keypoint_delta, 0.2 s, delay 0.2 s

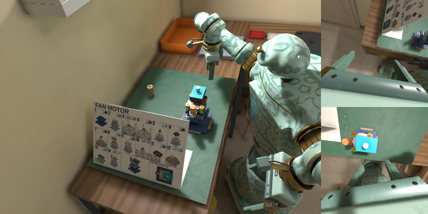R 150 612 783, 0 100 0, 2 0 100, 60. L 179 593 255, -47 86 19, 36 -1 93, 110. Base. Camera 1728, -8 72 69, 99 11 0

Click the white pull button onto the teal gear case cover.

R550478518502500501502499501 L500500500 B500500500
